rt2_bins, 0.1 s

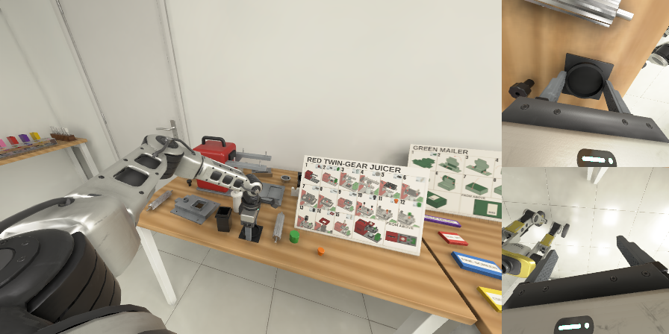R 380 -300 358, 0 0 -100, 64 -77 0, 110. L 472 363 19, 0 0 -100, -91 -41 0, 69. Base. Head 40 27. Camera 110 59 539, 68 57 -46, 65 -76 0

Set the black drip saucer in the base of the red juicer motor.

0 128 128 128 128 128 128 0 127 128 140 128 128 128 119 128 128 128 128 128
